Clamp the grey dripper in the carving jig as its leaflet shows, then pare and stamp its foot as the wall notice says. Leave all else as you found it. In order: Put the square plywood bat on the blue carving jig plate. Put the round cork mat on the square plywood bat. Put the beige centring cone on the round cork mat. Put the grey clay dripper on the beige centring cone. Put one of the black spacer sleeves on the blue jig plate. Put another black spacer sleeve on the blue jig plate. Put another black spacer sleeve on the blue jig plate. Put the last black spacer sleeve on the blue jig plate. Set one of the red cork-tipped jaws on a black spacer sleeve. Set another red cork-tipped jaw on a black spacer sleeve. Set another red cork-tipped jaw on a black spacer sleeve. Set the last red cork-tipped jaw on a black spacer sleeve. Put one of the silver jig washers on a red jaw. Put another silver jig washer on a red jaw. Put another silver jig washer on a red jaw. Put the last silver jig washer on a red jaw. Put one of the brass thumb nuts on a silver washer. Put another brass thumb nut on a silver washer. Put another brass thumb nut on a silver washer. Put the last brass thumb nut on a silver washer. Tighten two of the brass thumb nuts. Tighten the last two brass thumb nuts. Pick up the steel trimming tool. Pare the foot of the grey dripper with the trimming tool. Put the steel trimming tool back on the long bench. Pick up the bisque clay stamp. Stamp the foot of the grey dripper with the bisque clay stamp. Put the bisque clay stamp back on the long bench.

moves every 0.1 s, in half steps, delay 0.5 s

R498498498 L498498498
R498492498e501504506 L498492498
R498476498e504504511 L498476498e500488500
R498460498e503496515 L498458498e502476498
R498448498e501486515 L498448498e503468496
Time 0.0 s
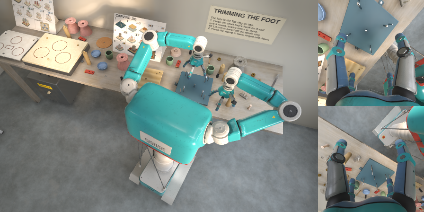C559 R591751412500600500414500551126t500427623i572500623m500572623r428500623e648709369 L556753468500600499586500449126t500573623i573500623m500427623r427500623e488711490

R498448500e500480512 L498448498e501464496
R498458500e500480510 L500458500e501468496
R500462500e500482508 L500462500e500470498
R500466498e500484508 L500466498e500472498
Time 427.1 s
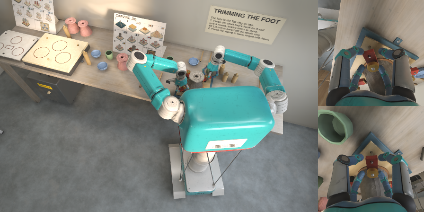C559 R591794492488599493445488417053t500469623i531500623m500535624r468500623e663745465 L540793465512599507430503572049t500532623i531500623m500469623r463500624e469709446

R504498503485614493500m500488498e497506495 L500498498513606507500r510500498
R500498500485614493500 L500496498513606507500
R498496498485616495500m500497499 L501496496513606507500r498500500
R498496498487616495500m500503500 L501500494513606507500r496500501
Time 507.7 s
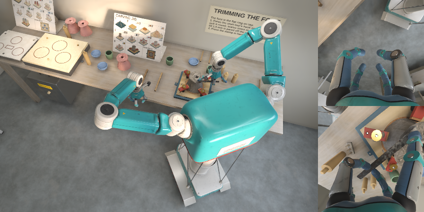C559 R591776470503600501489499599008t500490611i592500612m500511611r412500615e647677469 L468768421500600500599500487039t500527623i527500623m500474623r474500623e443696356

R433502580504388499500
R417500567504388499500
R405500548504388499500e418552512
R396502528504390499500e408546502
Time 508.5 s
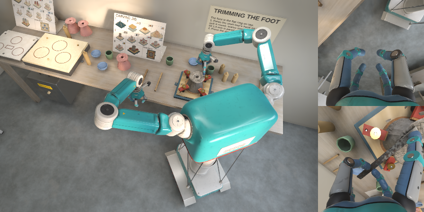C559 R575775504499600503400499494008t500490611i592500612m500511611r412500615e642697478 L468768421500600500599500487039t500527623i527500623m500474623r474500623e443696356

R423500425504388503500e451516482
R440500412501390504500e466506485
R461500400501390504500e481500492
R476500395501392504500e491496496
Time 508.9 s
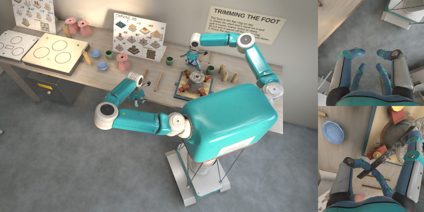C559 R553776503497600502435499424008t500490611i592500612m500511611r412500615e623705477 L468768421500600500599500487039t500527623i527500623m500474623r474500623e443696356

R489500402500406502500e500498498
R497500412500422502500e500494498
R511500416497432504500
R520498420497438504500
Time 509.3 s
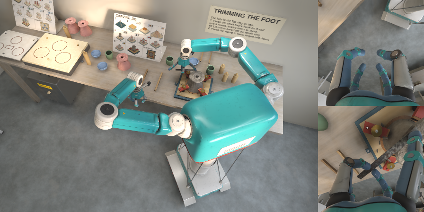C559 R538776487496600499510499401008t500490611i592500612m500511611r412500615e611709473 L468768421500600500599500487039t500527623i527500623m500474623r474500623e443696356

R519494436498458502500
R513490454498478502500
R508484469
R506482483
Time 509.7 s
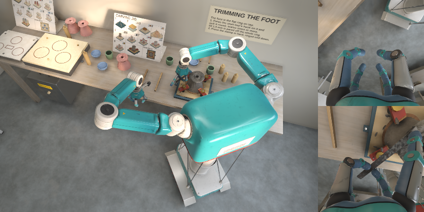C559 R537776468498600497568500427008t500490611i592500612m500511611r412500615e609708472 L468768421500600500599500487039t500527623i527500623m500474623r474500623e443696356

R502486490
L500498498
hold
hold
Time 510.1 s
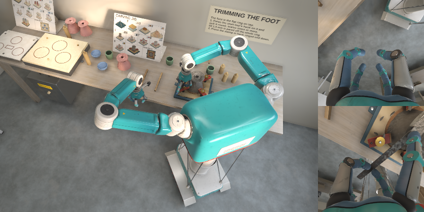C559 R540774456498600496585500447008t500490611i591500613m500511611r412500615e611706472 L468768421500600500599500487039t500527623i527500623m500474623r474500623e443696356

R554496505e545484517
R606496509e593478533
R616498511e604482531
R593504506
R548508495
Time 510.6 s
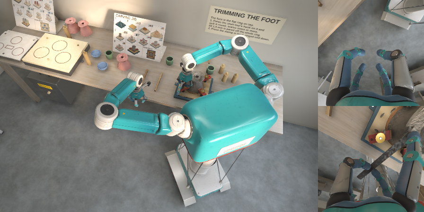C559 R540772454497600496585500447008t500490611i591500613m500511611r412500615e611705472 L468768421500600500599500487039t500527623i527500623m500474623r474500623e443696356

R515510487
R498512479498502498500
R486510477498510498500
R465506483500532500500
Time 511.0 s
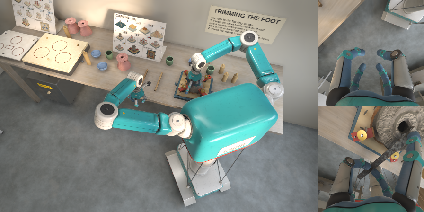C559 R559773457497600496585501447008t500490611i591500613m500511611r412500615e630701478 L469768421500600500599500487039t500527623i527500623m500474623r474500623e443696356

R442502492500552502500
R430502504498564502500e442500482
R425500518498570502500
R421500545499584504500
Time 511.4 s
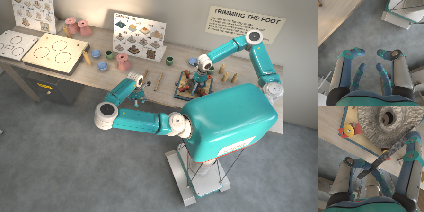C559 R563775454498600496584500446008t500490611i592500612m500511611r412500615e629702478 L468768421500600500599500487039t500527623i527500623m500474623r474500623e443696356

R424500572499600504500
R439500592499610504500e462512484
R457502603499612504500e468512487
R478500610501610504500e483514494
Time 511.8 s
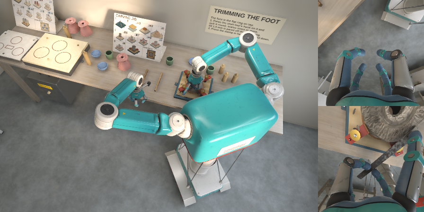C559 R551776454497600498558500418008t500490611i592500612m500511611r412500615e618702474 L468768421500600500599500487039t500527623i527500623m500474623r474500623e443696356

R502500613501610504500e498514502
R525500609501612504500e511510508
R544500605504612503500e522504513
R567500593504610503500e541494520
